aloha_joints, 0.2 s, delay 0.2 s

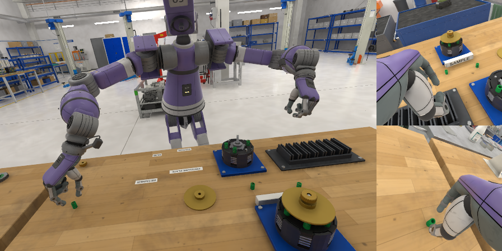R joints 83 65 -75 80 43 -67 81, 544 -499 44, 0 0 -100, 57 -82 0, 15, tips 15 25 124, 15 68 125, 7 43 74, -10 40 66. L joints 78 67 -53 99 86 -56 23, 538 260 167, -7 -37 -93, -98 18 0, 7, tips 18 -31 106, 18 -63 108, 6 -43 74, -10 -40 66. Torso joints 468. Base. Camera 1045 -217 440, -89 18 -41, 24 97 -9
[1.369, 1.163, -0.932, 1.723, 1.503, -0.973, 0.396, 0.07, 0.018, -0.031, 0.106, 0.018, -0.063, 0.108, 0.006, -0.043, 0.074, -0.010, -0.040, 0.066, 1.453, 1.139, -1.315, 1.398, 0.746, -1.174, 1.421, 0.16, 0.015, 0.025, 0.124, 0.015, 0.068, 0.125, 0.007, 0.043, 0.074, -0.010, 0.040, 0.066, 0.468, 0.000, 0.000, 0.000]

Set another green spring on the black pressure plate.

[1.369, 1.163, -0.932, 1.722, 1.503, -0.973, 0.396, 0.07, 0.018, -0.031, 0.107, 0.018, -0.062, 0.108, 0.006, -0.044, 0.074, -0.010, -0.041, 0.065, 1.416, 1.115, -1.320, 1.362, 0.724, -1.133, 1.441, 0.16, 0.015, 0.025, 0.124, 0.015, 0.068, 0.125, 0.007, 0.043, 0.074, -0.010, 0.041, 0.066, 0.468, 0.000, 0.000, 0.000]
